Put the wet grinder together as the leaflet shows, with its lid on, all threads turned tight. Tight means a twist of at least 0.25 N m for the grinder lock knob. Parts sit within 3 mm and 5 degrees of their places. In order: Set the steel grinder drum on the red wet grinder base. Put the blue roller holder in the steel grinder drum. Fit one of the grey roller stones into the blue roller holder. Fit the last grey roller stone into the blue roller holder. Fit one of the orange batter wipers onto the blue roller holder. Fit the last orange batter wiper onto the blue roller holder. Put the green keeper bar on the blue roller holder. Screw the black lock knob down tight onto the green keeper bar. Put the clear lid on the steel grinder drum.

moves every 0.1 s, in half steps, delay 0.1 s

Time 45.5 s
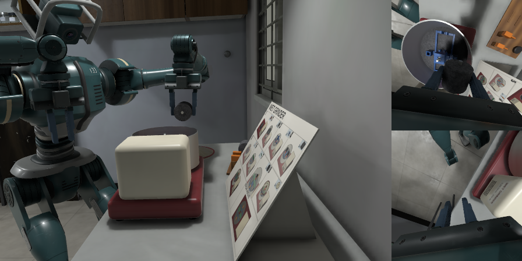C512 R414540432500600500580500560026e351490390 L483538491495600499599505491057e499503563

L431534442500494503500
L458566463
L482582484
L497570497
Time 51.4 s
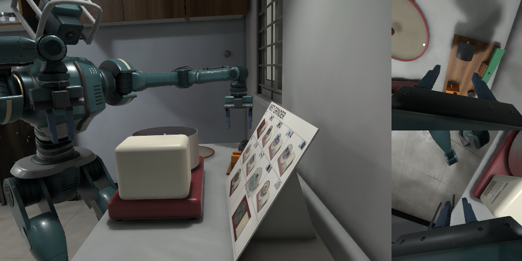C512 R414540432500600500580500560026e351490390 L540565555499600500597501477075e482512604

L532546534
L512534513
L501520501
hold
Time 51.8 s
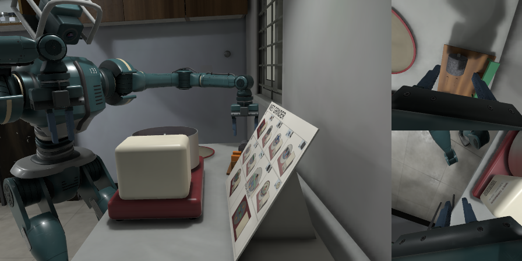C512 R414540432500600500580500560026e351490390 L546574561500600499597500476075e483513603

L500502497
hold
hold
L500500500
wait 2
L500510500
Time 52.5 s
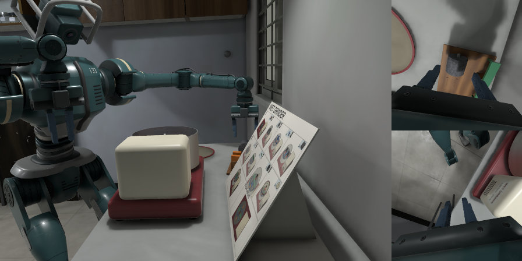C512 R414540432500600500580500560026e351490390 L546575561500600500597500476075e483514603

L499522499
L499536499501498501500
L499544499
L500548500
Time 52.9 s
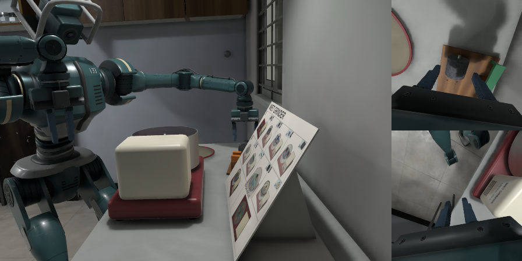C512 R414540432500600500580500560026e351490390 L545580561500600500597500477075e483514603

L500546500
L500536500
L500528500
L500514500
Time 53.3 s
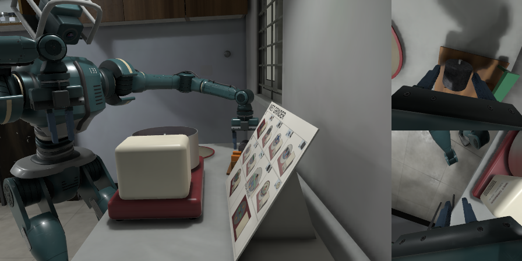C512 R414540432500600500580500560026e351490390 L545589561500600500597500477075e484516601

hold
L500500500
L500500500500500500468
hold
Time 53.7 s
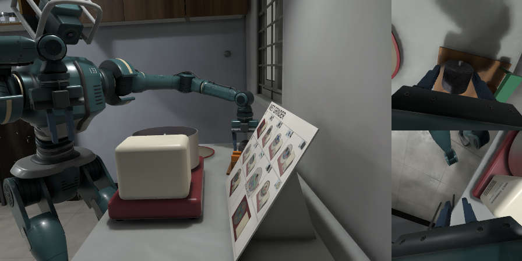C512 R414540432500600500580500560026e351490390 L545590561500600500597500477075e484517601

hold
hold
hold
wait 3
L500486500
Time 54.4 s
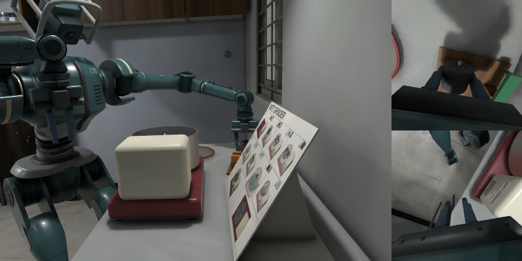C512 R414540432500600500580500560026e351490390 L545590561500600500597500477057e484517601

L500468500
L501438499
L499412499
L494396495
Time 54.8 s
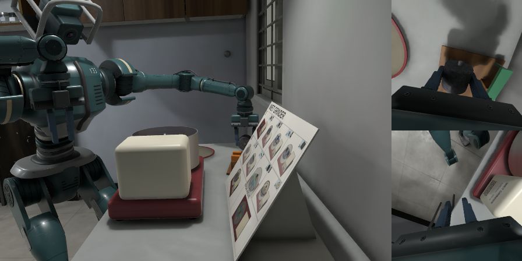C512 R414540432500600500580500560026e351490390 L545582561500600500597500477057e484516602

L482396490
L462410474500498500500
L442422459500496503500
L429436448500496503500
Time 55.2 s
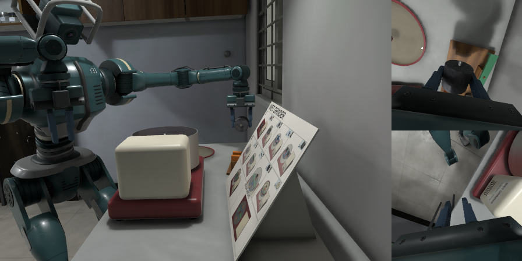C512 R414540432500600500580500560026e351490390 L540562557500600500598500478057e482512604

L424442444500496503500
L422446444500494503500
L422446444500494503500
Re500502500 L420446442500494503500e511486488
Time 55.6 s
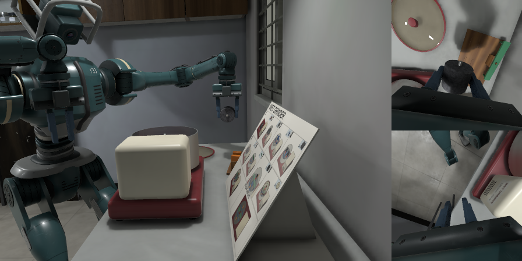C512 R414540432500600500580500560026e351490390 L524550546499600501598501482057e481511605

L421448441499494504500e514484481
L420452440499494504500e518486476
L416460438e522488469
L413468436500494503500e526486462
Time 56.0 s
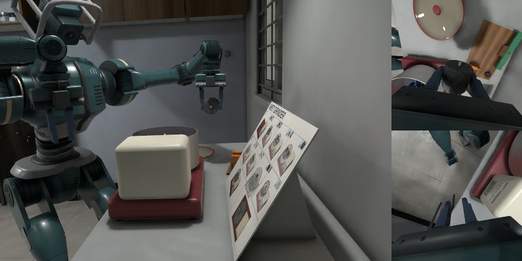C512 R414540432500600500580500560026e351491390 L508539534497600500599503486057e484508602

L411476434500494503500e529488456
L411486434500494506500e530488452
L411494434500494506500e529484446
L410498433499494504500
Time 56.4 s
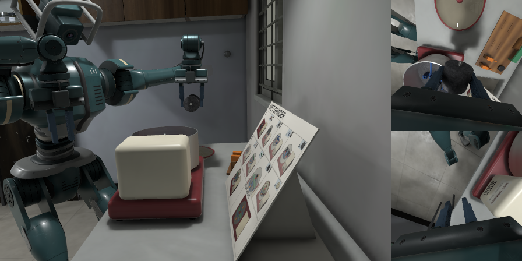C512 R414540432500600500580500560026e351490390 L490535521496600500599504490057e490506593

L411506434500494503500
L422528444500494503500
L436556454500494503500
L463578472
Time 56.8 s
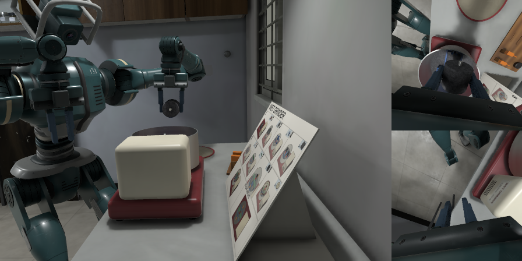C512 R414540432500600500580500560026e351490390 L473539508495600500600505494057e495503580

L484586488
L497566497
L500540500499500501500
L500518500
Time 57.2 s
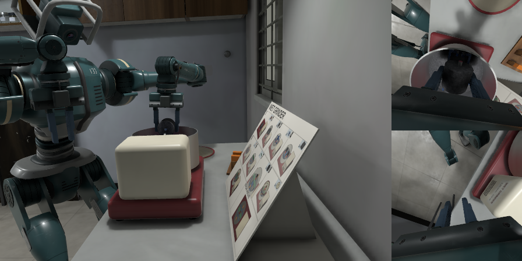C512 R414540432500600500580500560026e351490390 L470554506494600500600506495057e497509577

L500506500
hold
hold
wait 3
L499508499
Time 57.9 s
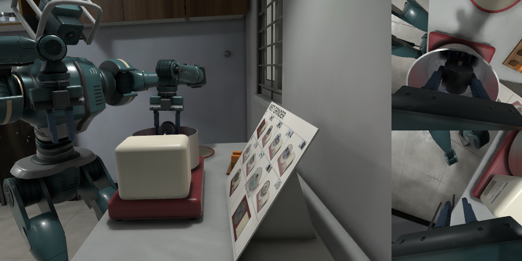C512 R414540432500600500580500560026e351490390 L470556506494600500600506495057e496510577

L497516500500498500500
L497520500
L500522500500498500500e500502503
L500528500
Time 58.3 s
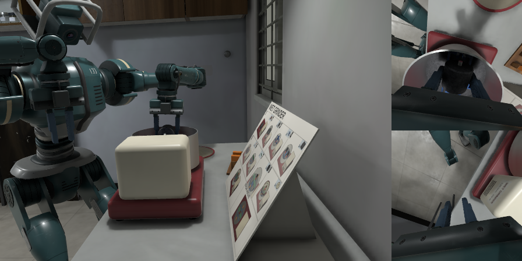C512 R414540432500600500580500560026e351490390 L469560506494600500600506496057e496512577

L500534500
L500538500
L500538500
L500530500
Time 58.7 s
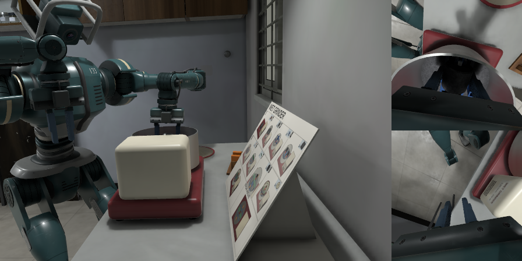C512 R414540432500600500580500560026e351490390 L469568506494600500600506496057e496514578

L500522500
L500512500
hold
hold
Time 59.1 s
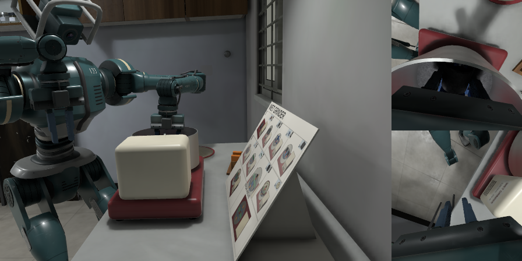C512 R414540432500600500580500560026e351490390 L469572506494600500600506496057e496516578

L500502500500500500515
hold
hold
hold
hold
